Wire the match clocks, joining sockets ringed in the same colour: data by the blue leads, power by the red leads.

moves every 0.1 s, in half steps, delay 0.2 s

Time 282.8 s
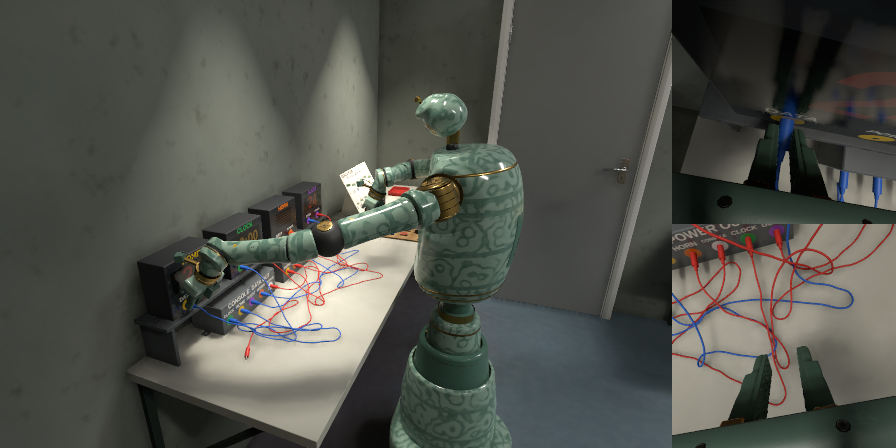C520 R524638629463591517540500592026e585593680 L393650491450584523541499591013e493594478

L498502500
L498500500
L500494500
L508482496
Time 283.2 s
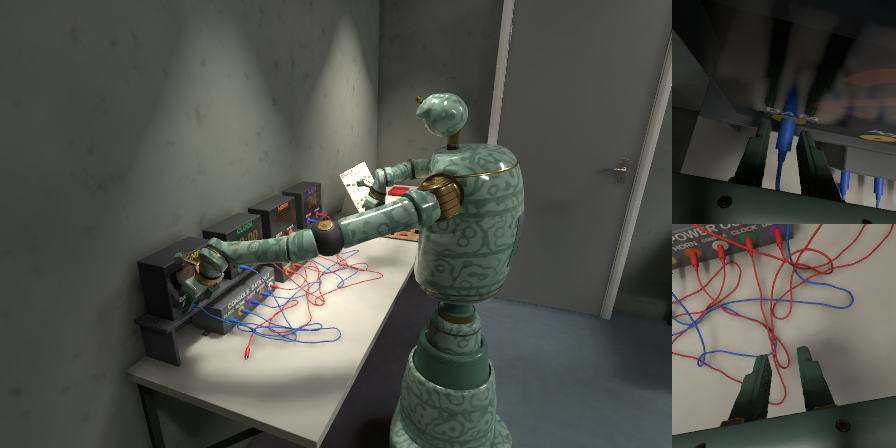C520 R525638629463591517540500592026e585593680 L393651491450583523540499591027e492594480

L516472492
L524466491500496500500
L530468493500490500500
L534478499500482498500
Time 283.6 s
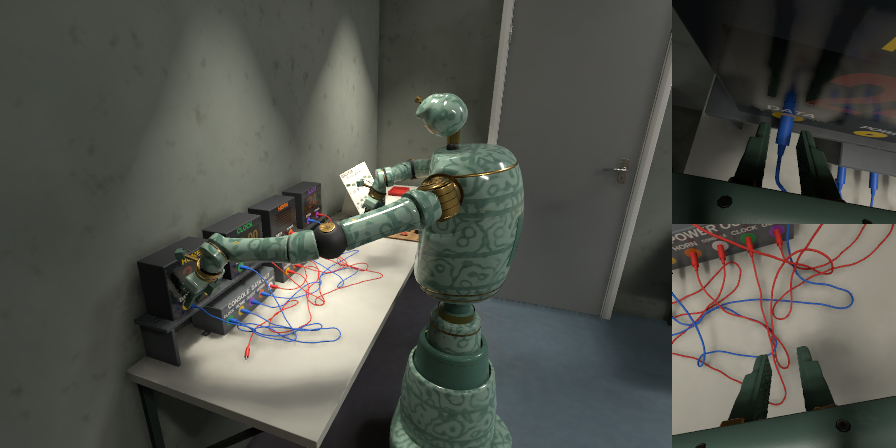C520 R525638629463591517540500592026e585593680 L395646490450584522540500592027e494593474

L536492501500474496500
L536504505500468496500
L534512507500464496500
L534516509500462496500
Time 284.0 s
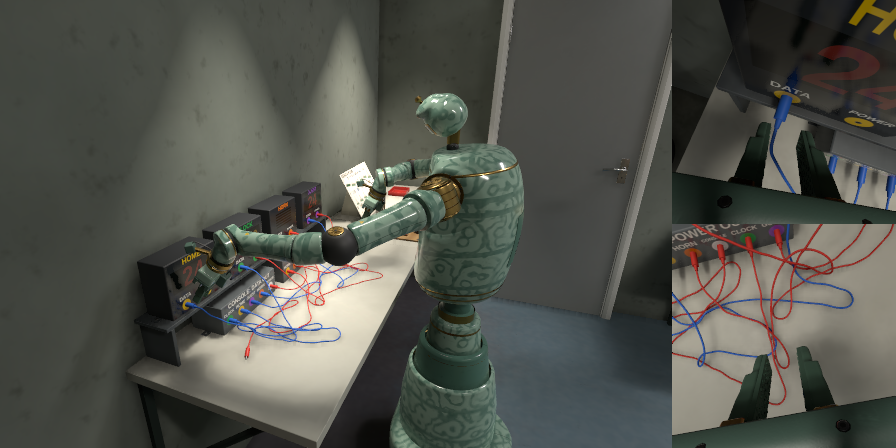C520 R525638629463591517540500592026e585593680 L402643490448584514525500597027e499592462

L536516509500462496500
L536516507500460496500
L534516507500460496500
L534518509500462496500
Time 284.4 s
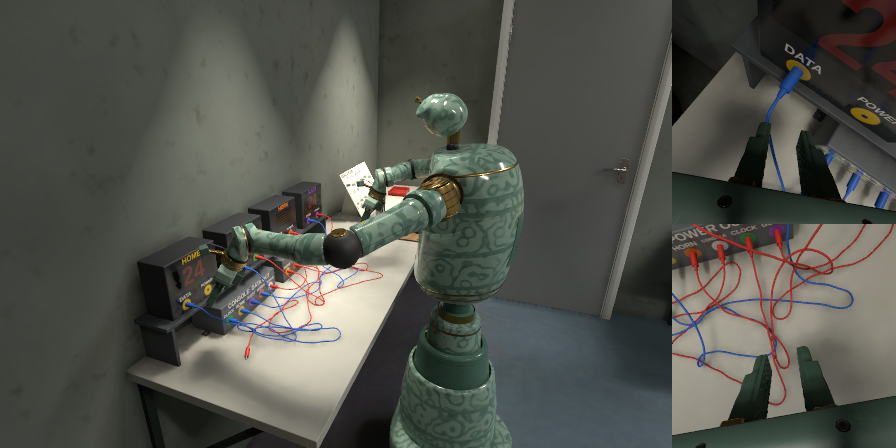C520 R525638629463591517540500592026e585593680 L408646492448585501501500600027e501592458

L536520509500462496500e496502508
L536522507502460498500e494500510
L534524507502460498500
L534526507502462496500
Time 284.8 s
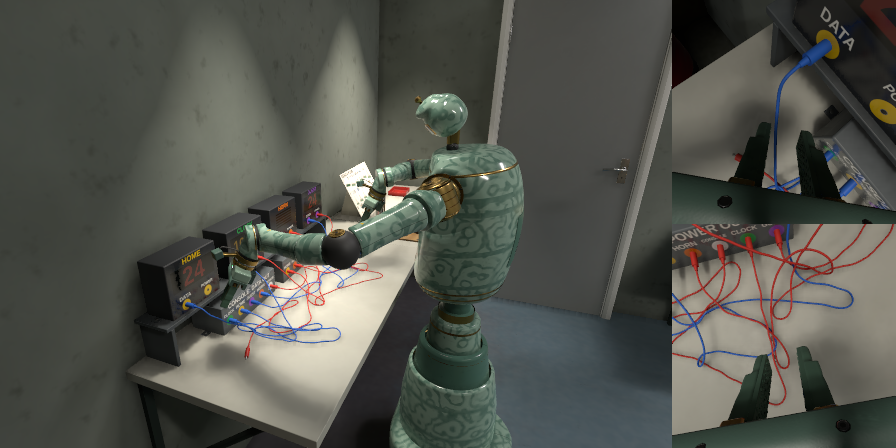C520 R525638629463591517540500592026e585593680 L416650494452586484469500595027e501593459

L536528509502462496500
L536528509502460496500
L536528509502460496500
L536528507502462498500
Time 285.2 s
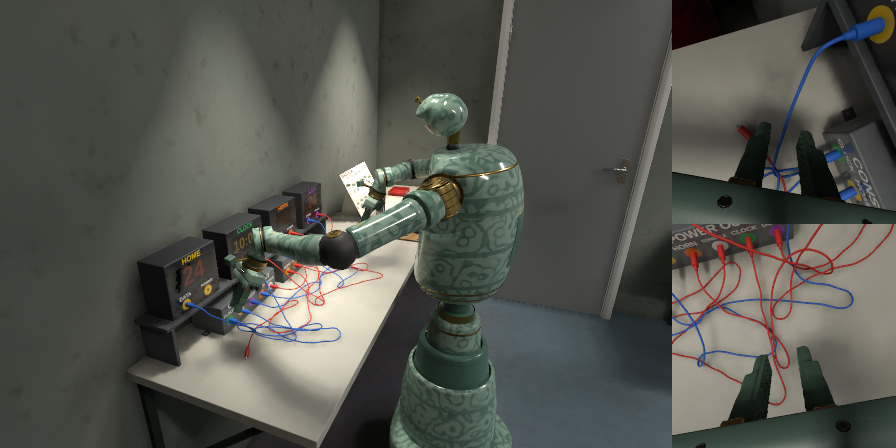C520 R525638629463591517540500592026e585593680 L424656495460588473443500582027e499594462

L536528509502462498500
L536528507502460498500
L534528509502462496500
L532526507502466498500
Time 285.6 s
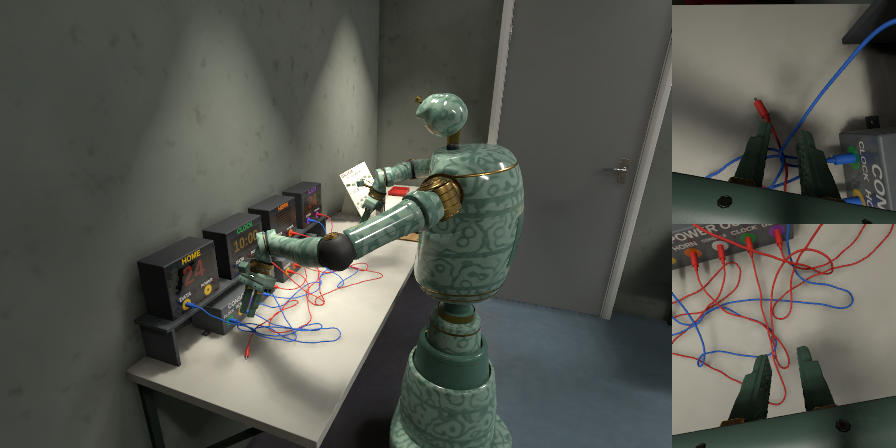C520 R525638629463591517540500592026e585593680 L431662497471589464422500562027e498597467

L528520507502470498500
L520514505502478498500
L512508504502488500500
L506504502500494500500
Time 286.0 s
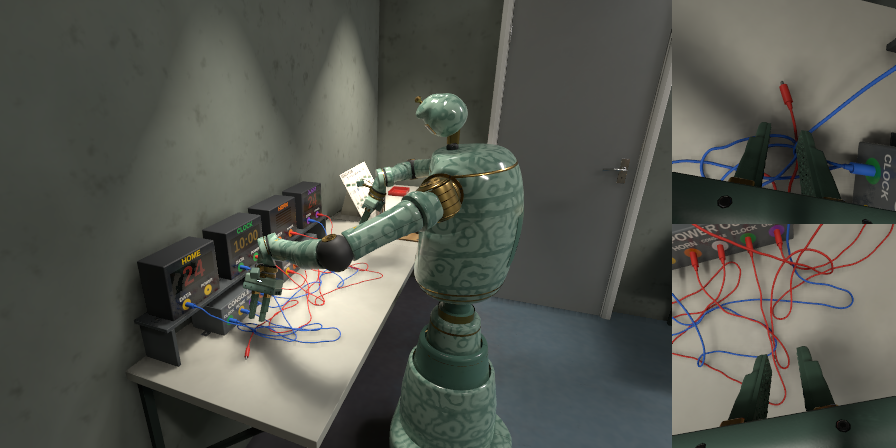C520 R525638629463591517540500592026e585593680 L437667499481589460410500544027e497600471

hold
hold
hold
hold
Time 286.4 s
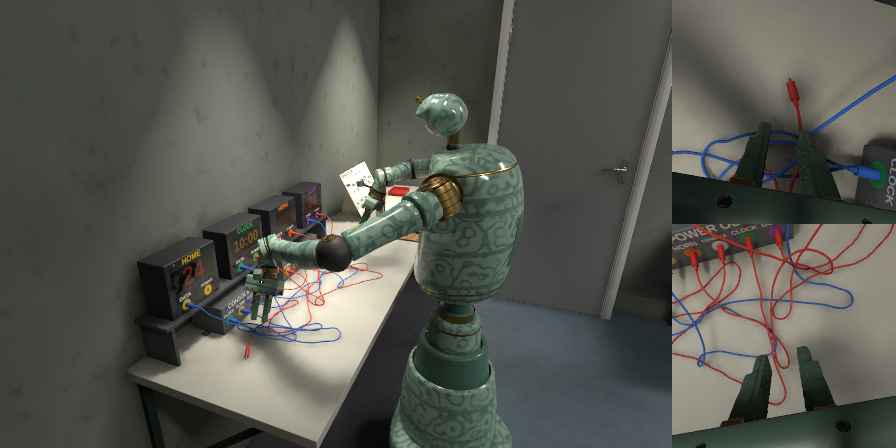C520 R525638629463591517540500592026e585593680 L438668499483590459408500538027e497601472

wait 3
L496504494504496498500
L490512488508490498497
L487520480514482496500
L485524474518478494500
L483528470522474495500
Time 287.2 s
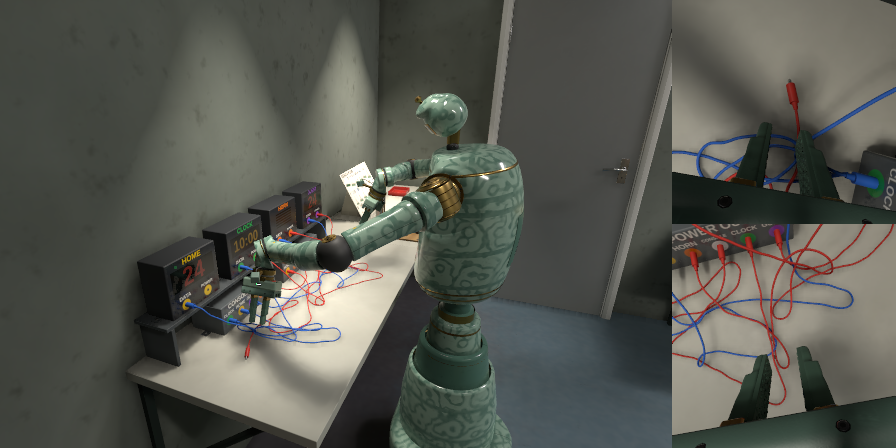C520 R525638629463591517540500592026e585593680 L437670498487591462406500533024e497601472

L481530467524472495500
L481530467524472497500
L481532469522474499500
L485534478518480500497
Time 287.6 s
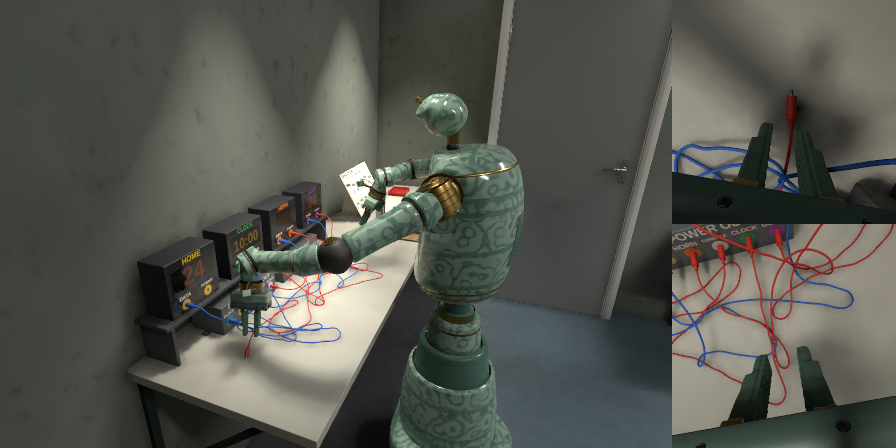C520 R525638629463591517540500592026e585593680 L434676492496596474401501516024e497603473

L490534486512488500500
L496528492504494500500
L500520498
L500508500500500502500
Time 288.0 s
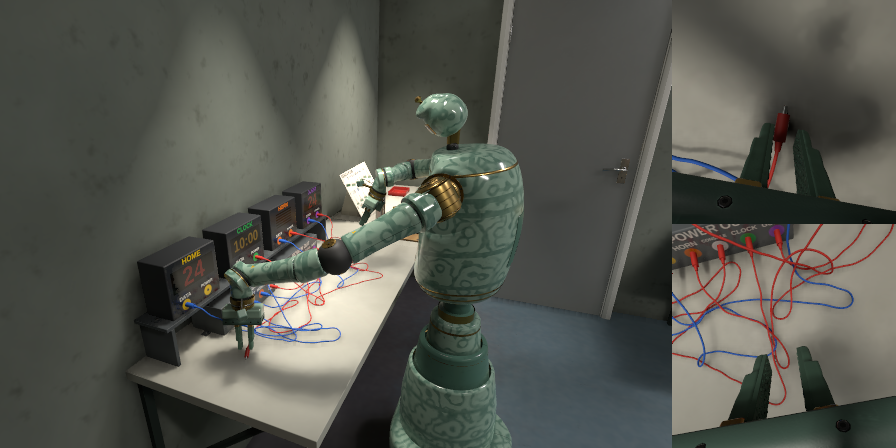C520 R525638629463591517540500592026e585593680 L431684486501599487400501501021e497605477

hold
hold
hold
L500500500
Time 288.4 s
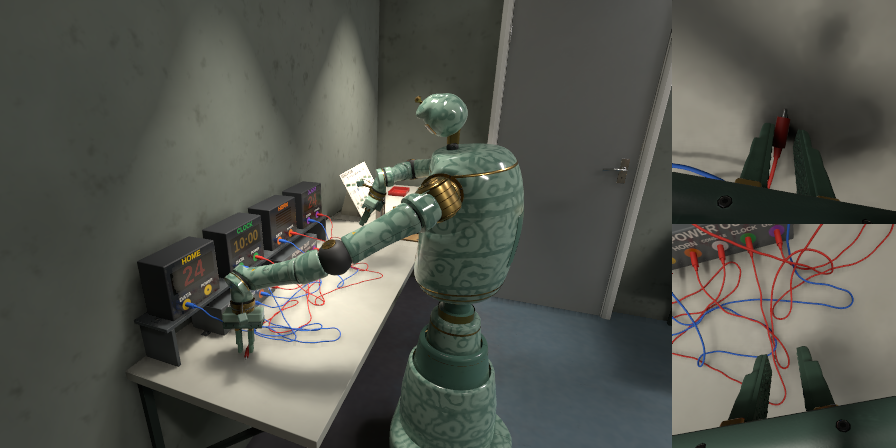C520 R525638629463591517540500592026e585593680 L431686486500599487400500500021e497607478

L502504502
L504508504
hold
L502502500
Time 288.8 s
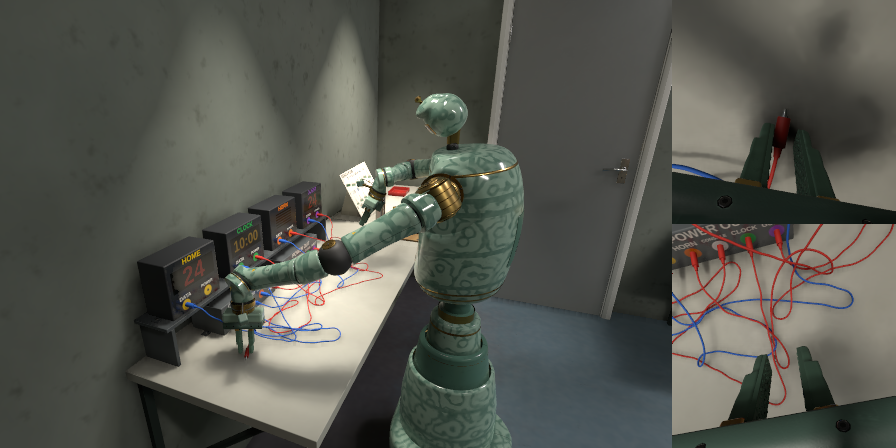C520 R525638629463591517540500592026e585593680 L431687487500599487400500500021e497607479

L500500500500500500480
hold
hold
hold
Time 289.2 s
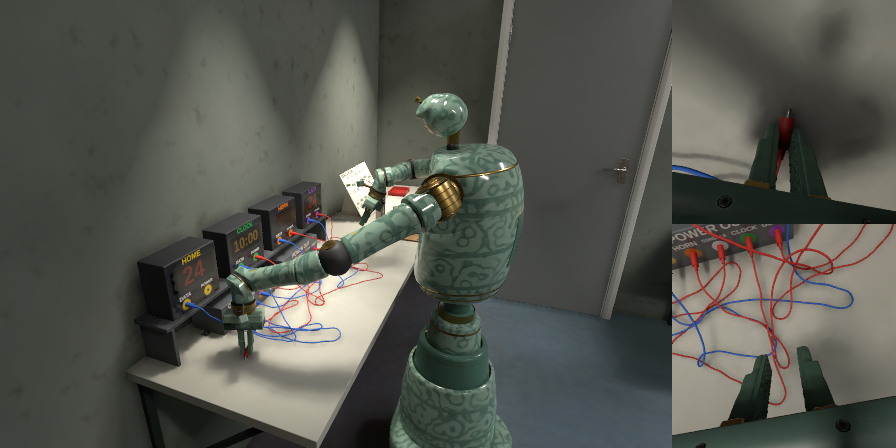C520 R525638629463591517540500592026e585593680 L431687487500599487400500500012e497607479

hold
L502492498
L502482498
L502468496498502500500
L504456494496506500500
L506446490492512500500
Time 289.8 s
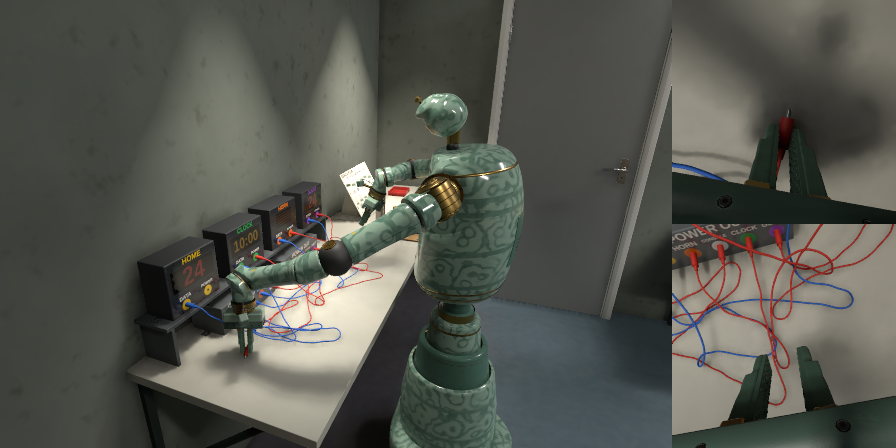C520 R524638629463591517540500592026e585593680 L431686487500599487400500500012e497607478

L508442486488518500500e501468462
L508444488486524500500
L508448490486530502500
L506452496486534504500
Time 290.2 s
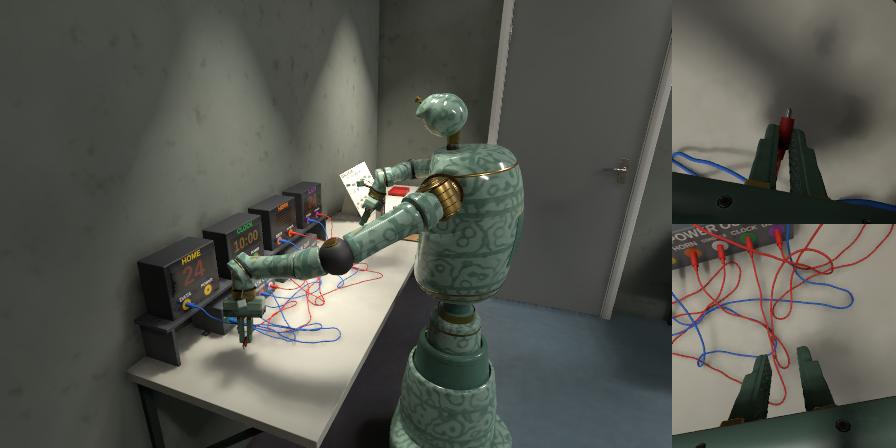C520 R525638629463591517540500592026e585593680 L432675485498598481400500509012e498602470

L504456500486536504500
L504460502488532502500
L502466502492526502500
L502476502494520502500
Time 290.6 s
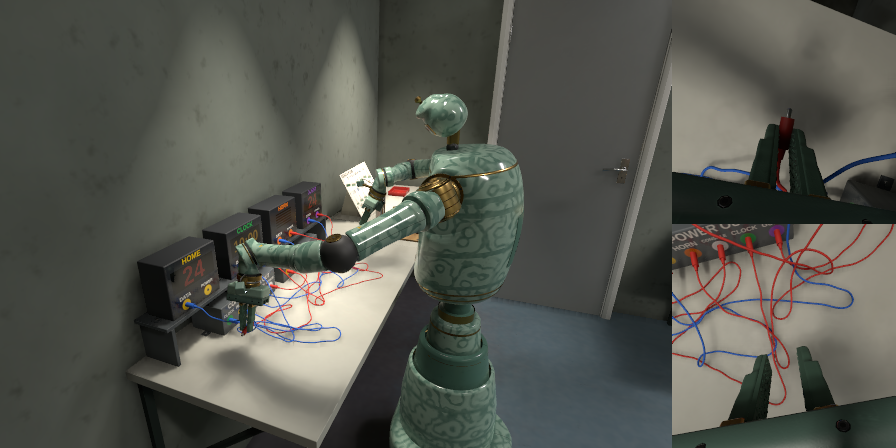C520 R525638629463591517540500592026e585593680 L433666484491596473405499530012e500597463

L502486502496512502500
L502492500498506502500
hold
hold
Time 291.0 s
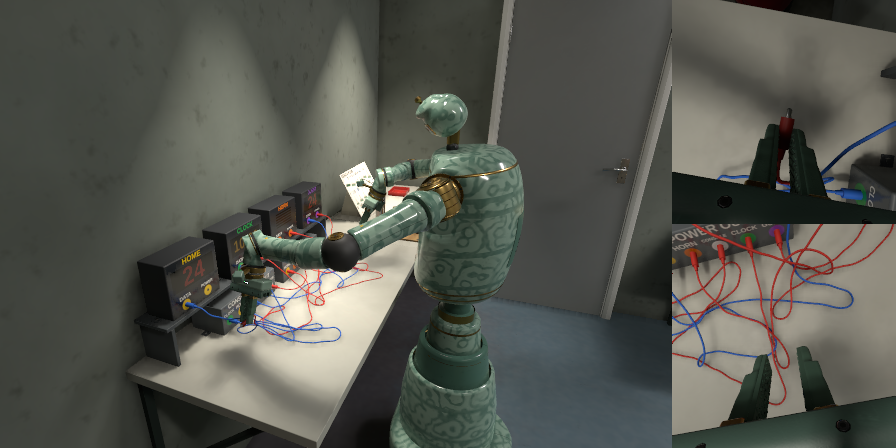C520 R525638629463591517540500592026e585593680 L433659484484594470412500547012e501595461

hold
hold
L500496504500506500500
L500494506500516500500
L502488512498528502500
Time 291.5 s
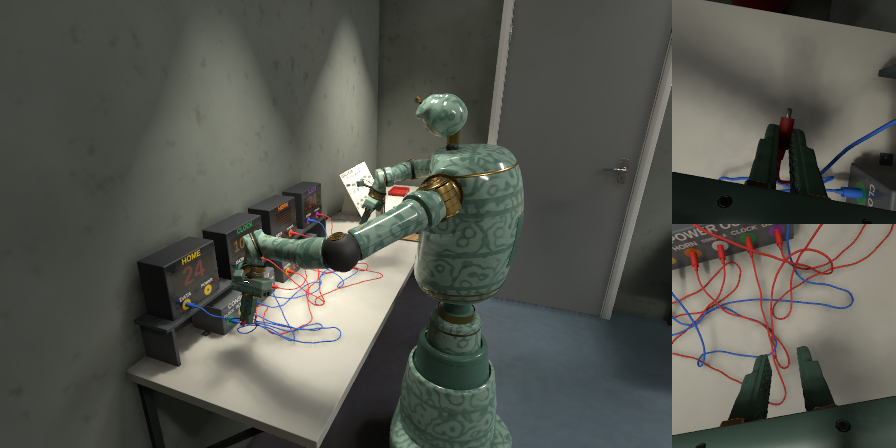C520 R525638629463591517540500592026e585593680 L433659484483594470412500548012e501595460

L504482516498538502500
L503476522498550502500
L503472526498558502500
L499472526498560504500
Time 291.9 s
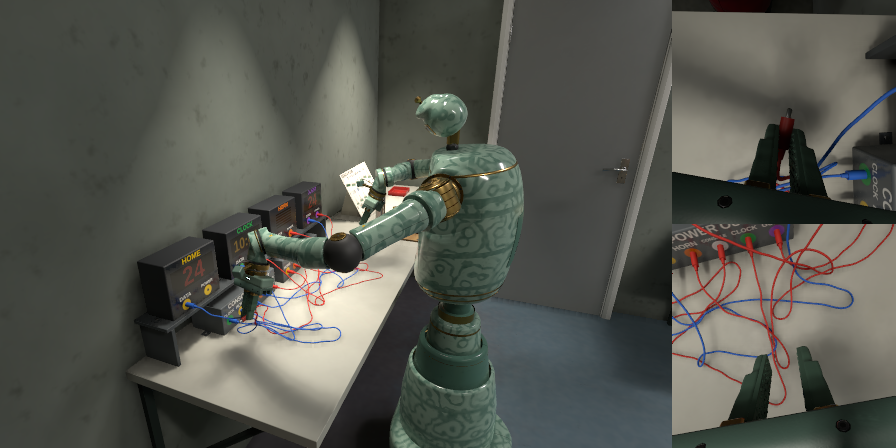C520 R524638629463591517540500592026e585593680 L433657487477593472423500564012e502594458

L495474528498560504500
L487476530498560504500
L479478529500560504500
L471480529500560504500
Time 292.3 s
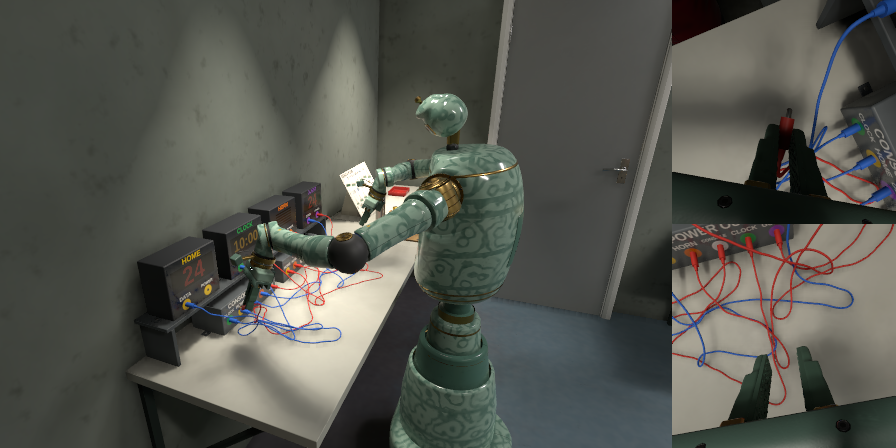C520 R525638629463591517540500592026e585593680 L433651493465592483458500591012e505592453

L463482531500558504500
L453482535500556504500
L445486537500554504500
L439494536500546504500
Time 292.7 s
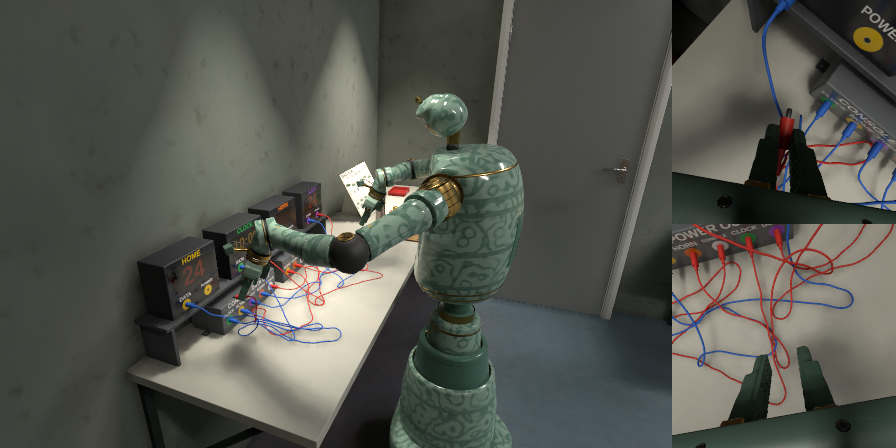C520 R525638629463591517540500592026e585593680 L426647499459591500500500600012e505592453

L435502534502536504500
L443510528502524502500
L457518521500514502500
L474516511
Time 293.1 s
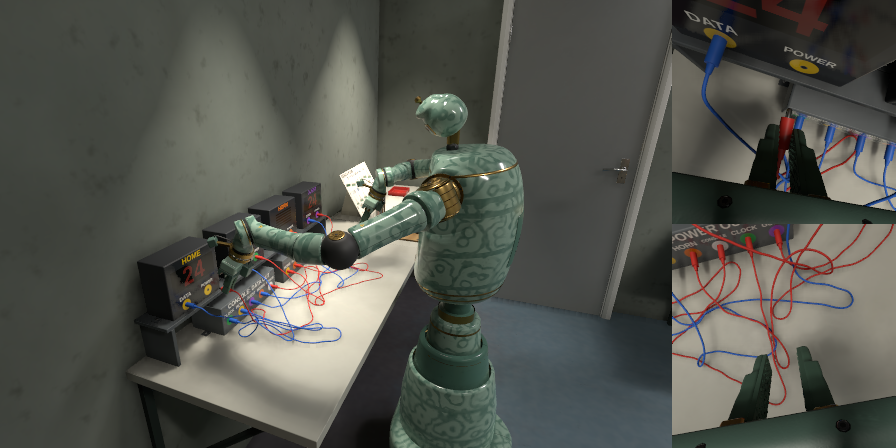C520 R525638629463591517540500592026e585593680 L415646506460591513531500595012e499594463

L488512504
L496506502
hold
hold
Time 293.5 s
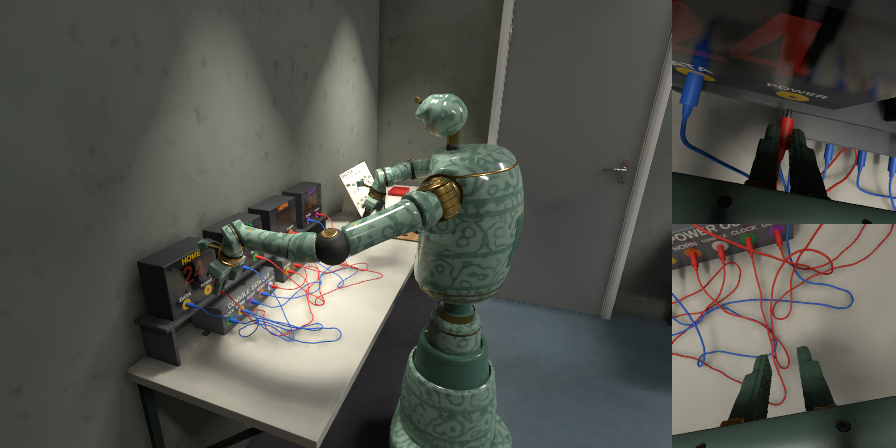C520 R524638629463591517540500592026e585593680 L407650510461590518540500592012e496596472

hold
L500498500498500498500
L496500500496500496500
L492500504496500494500
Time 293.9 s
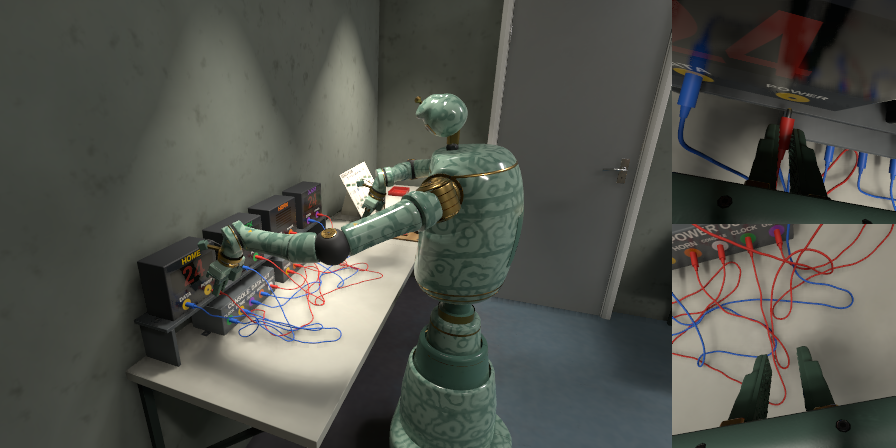C520 R525638629463591517540500592026e585593680 L407650510461590517540500592012e495596472

L492498506
L492498504500500500500
L492498502
L490498504
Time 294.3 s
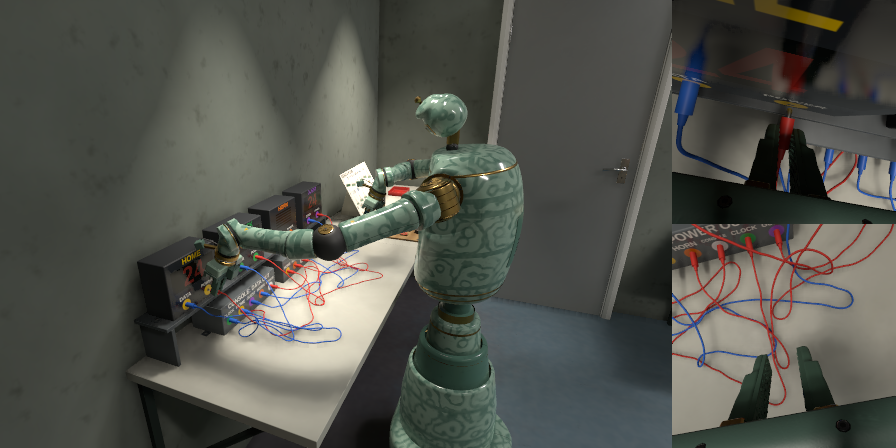C520 R524638629463591517540500592026e585593680 L405650511464592516540500592012e493595477

L490498504
L488498506
L484500506
L482500506
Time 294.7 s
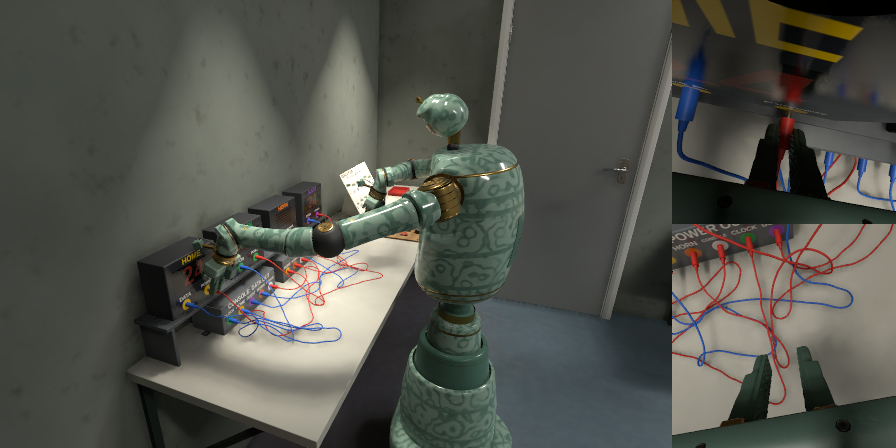C520 R525638629463591517540500592026e585593680 L404650511464592516540500592012e493595480

L484500506
L482500506
L482500506
L478500507
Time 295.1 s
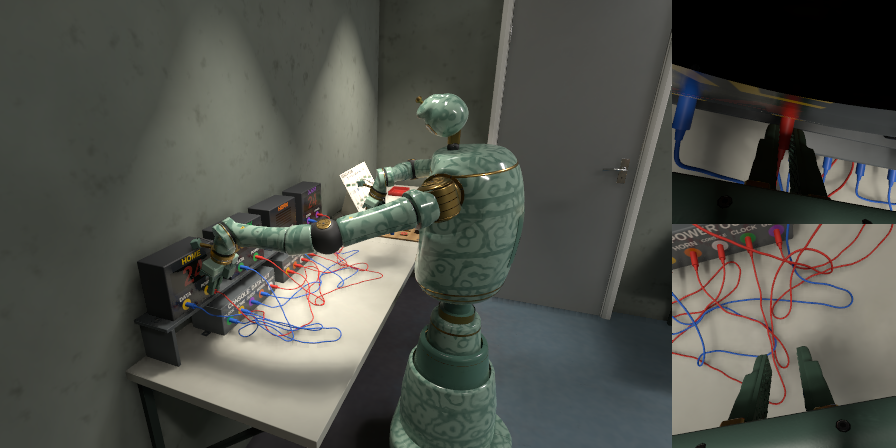C520 R525638629463591517540500592026e585593680 L403650512465592516540500592012e491594484

L472500509
hold
L494506500500500500500
hold
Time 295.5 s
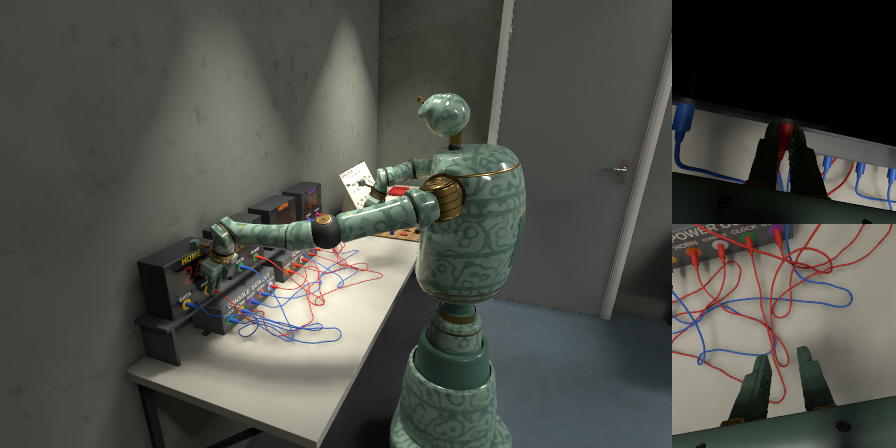C520 R526638629462591517540500592026e585593680 L402650512466593515541500591012e490593489

hold
hold
hold
hold
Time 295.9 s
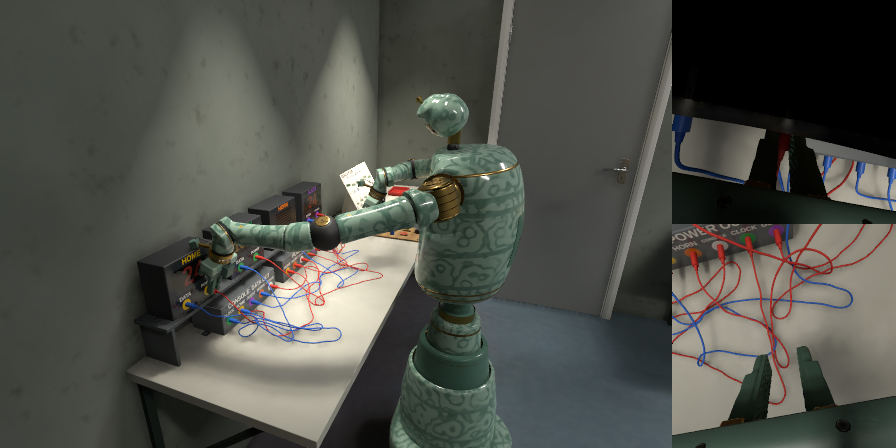C520 R525638629463591517540500592026e585593680 L402650512467593515541500591012e490593487

L498504502
L502504500
L506502500
L508502498
